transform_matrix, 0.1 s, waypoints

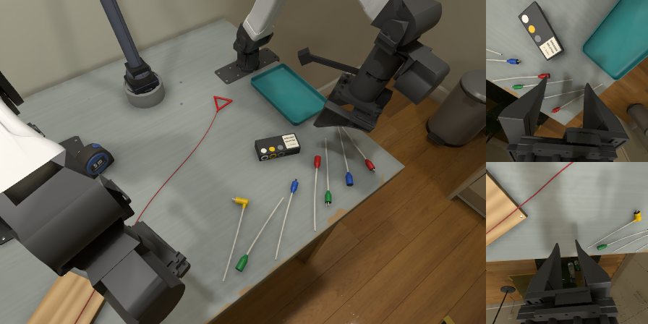R 437 -195 907, 2 13 -99, -25 96 13, 30. L 381 265 896, -10 -16 -98, -43 90 -11, 68. Camera 641 -152 1390, -44 33 -83, 59 81 1
right matrix: -0.968 -0.250 0.019 0.437 -0.245 0.960 0.135 -0.195 -0.052 0.126 -0.991 0.907; gripper: 0.030
left matrix: -0.897 -0.430 -0.097 0.381 -0.412 0.896 -0.163 0.265 0.158 -0.106 -0.982 0.896; gripper: 0.068

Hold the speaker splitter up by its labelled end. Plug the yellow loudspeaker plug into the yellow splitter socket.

right matrix: -0.946 -0.324 0.023 0.440 -0.316 0.934 0.169 -0.162 -0.076 0.152 -0.985 0.900
left matrix: -0.829 -0.546 -0.121 0.378 -0.515 0.830 -0.216 0.256 0.218 -0.117 -0.969 0.894
